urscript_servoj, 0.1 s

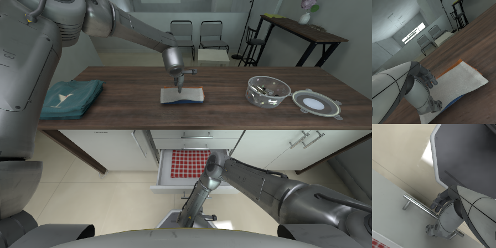R joints 49 -7 -144 78 -163 73 154, 304 -73 451, 94 0 -34, -34 0 -94, 42, tips 14 21 134, 25 79 135, 7 80 135, -12 80 131. L joints 114 32 -122 73 -95 39 -104, 763 34 978, 10 0 -100, -100 0 -10, 42, tips 14 -22 134, 25 -80 136, 7 -80 135, -11 -80 131. Torso joints 683. Base. Head 0 49. Camera 134 1 1379, 66 0 -75, 0 -100 0
servoj([0.8558, -0.1244, -2.5061, 1.3593, -2.8481, 1.2656, 2.6797]) # right
rq_move(152) # right
set_thumb([0.014, 0.021, 0.134]) # right
set_index([0.025, 0.079, 0.135]) # right
set_middle([0.007, 0.080, 0.135]) # right
set_ring([-0.012, 0.080, 0.131]) # right
servoj([1.9848, 0.5520, -2.1209, 1.2795, -1.6580, 0.6828, -1.8207]) # left
rq_move(152) # left
set_thumb([0.014, -0.022, 0.134]) # left
set_index([0.025, -0.080, 0.136]) # left
set_middle([0.007, -0.080, 0.135]) # left
set_ring([-0.011, -0.080, 0.131]) # left
set_torso([0.683])
set_base([0.000, 0.000, 0.0000])
set_head([0.0007, 0.8494])

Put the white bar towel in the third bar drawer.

servoj([0.8686, -0.0847, -2.4589, 1.4237, -2.8430, 1.2552, 2.6431]) # right
set_thumb([0.013, 0.021, 0.134]) # right
set_index([0.024, 0.080, 0.135]) # right
set_middle([0.006, 0.079, 0.135]) # right
rq_move(153) # left
set_thumb([0.014, -0.021, 0.135]) # left
set_base([0.000, 0.000, -0.0003])
set_head([0.0018, 0.8486])
